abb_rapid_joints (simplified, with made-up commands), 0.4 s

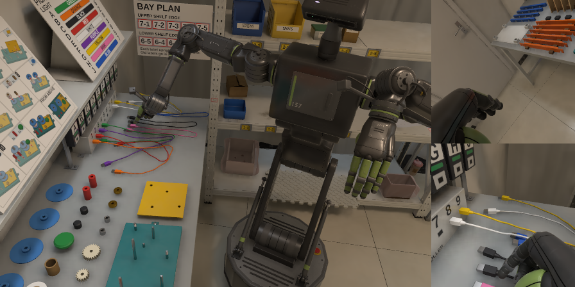R joints 70 105 -112 102 -134 80 7, 138 -711 50, 19 -52 -84, -94 -35 0, 10, tips 15 29 124, 15 65 125, 7 44 74, -10 40 66, -22 39 60. L joints 103 48 -70 115 77 -98 63, 461 177 372, 0 0 -100, -100 0 0, 96, tips 15 12 123, 21 -106 124, 4 -106 125, -13 -107 122, -28 -104 102. Torso joints 450. Base. Camera 1153 124 889, -73 -32 -60, -44 90 6
T_ROB_R: MoveAbsJ [69.7,104.8,-112.4,101.7,-134.3,80.3,7.5], v10, fine, tool0;
T_ROB_R: g_MoveTo 10.5;
T_ROB_R: Set_thumb [15.0,28.9,124.4];
T_ROB_R: Set_index [15.0,65.0,125.1];
T_ROB_R: Set_middle [6.6,43.8,73.8];
T_ROB_R: Set_ring [-9.9,40.3,65.8];
T_ROB_R: Set_little [-21.6,38.9,59.6];
T_ROB_L: MoveAbsJ [103.4,48.2,-69.9,114.7,76.8,-98.3,62.9], v10, fine, tool0;
T_ROB_L: g_MoveTo 96.0;
T_ROB_L: Set_thumb [15.1,12.0,123.1];
T_ROB_L: Set_index [21.1,-105.6,124.2];
T_ROB_L: Set_middle [4.0,-106.2,125.3];
T_ROB_L: Set_ring [-12.5,-106.9,121.5];
T_ROB_L: Set_little [-28.1,-104.4,102.2];
Set_torso [450.3];
Set_base [0.0,0.0,0.0];

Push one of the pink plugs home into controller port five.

T_ROB_R: MoveAbsJ [69.5,104.2,-112.8,101.6,-134.2,80.1,8.1], v20, fine, tool0;
T_ROB_R: Set_thumb [15.0,29.0,124.4];
T_ROB_R: Set_index [15.1,65.5,125.1];
T_ROB_R: Set_middle [6.5,43.9,73.4];
T_ROB_R: Set_ring [-9.9,40.2,65.7];
T_ROB_R: Set_little [-21.4,38.9,59.6];
T_ROB_L: MoveAbsJ [103.4,48.2,-69.9,114.7,76.7,-98.3,62.8], v10, fine, tool0;
Set_base [0.1,-0.1,0.0];
